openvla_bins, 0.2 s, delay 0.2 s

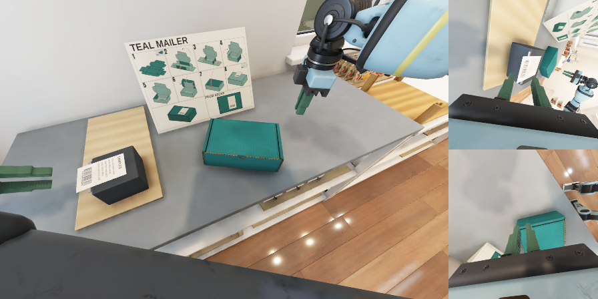R 219 -120 464, 0 62 78, -13 78 -62, 12. L -409 66 366, 71 7 70, 52 -72 -46, 35. Base. Head 9 52. Camera 452, 0 -62 -78

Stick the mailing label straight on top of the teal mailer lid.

128 128 128 128 128 128 28 128 128 128 128 128 128 80 128 128 128 128 128
